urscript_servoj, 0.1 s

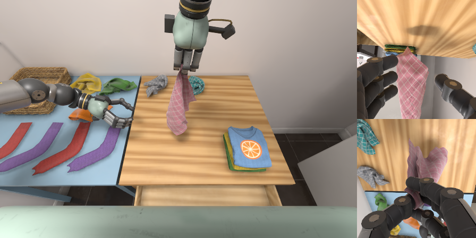R joints 139 17 -107 103 -70 35 -2, 495 -15 1191, 17 9 -98, -99 0 -17, 0, tips 0 -5 145, 23 -4 145, 0 11 149, -23 -5 145. L joints 102 70 -125 104 -23 46 -39, 491 206 964, 0 -87 -50, 100 0 -1, 50, tips 0 34 145, 23 -33 147, 0 -33 146, -23 -33 147. Torso joints 729. Base. Head 0 54. Camera 127 2 1446, 58 0 -82, 0 -100 0
servoj([2.4220, 0.2930, -1.8720, 1.7926, -1.2269, 0.6174, -0.0298]) # right
rq_move(255) # right
set_thumb([0.000, -0.005, 0.145]) # right
set_index([0.023, -0.004, 0.145]) # right
set_middle([0.000, 0.011, 0.149]) # right
set_ring([-0.023, -0.005, 0.145]) # right
servoj([1.7785, 1.2152, -2.1888, 1.8178, -0.4081, 0.7945, -0.6815]) # left
rq_move(155) # left
set_thumb([0.000, 0.034, 0.145]) # left
set_index([0.023, -0.033, 0.147]) # left
set_middle([0.000, -0.033, 0.146]) # left
set_ring([-0.023, -0.033, 0.147]) # left
set_torso([0.729])
set_base([0.000, 0.000, 0.0000])
set_head([0.0010, 0.9500])

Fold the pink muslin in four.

set_thumb([0.000, 0.004, 0.141]) # right
set_middle([0.000, 0.000, 0.145]) # right
set_ring([-0.023, -0.004, 0.145]) # right
rq_move(154) # left
set_thumb([0.000, 0.035, 0.145]) # left
set_middle([0.000, -0.033, 0.147]) # left
set_ring([-0.023, -0.033, 0.146]) # left
set_base([0.000, 0.000, -0.0001])
set_head([0.0026, 0.9502])
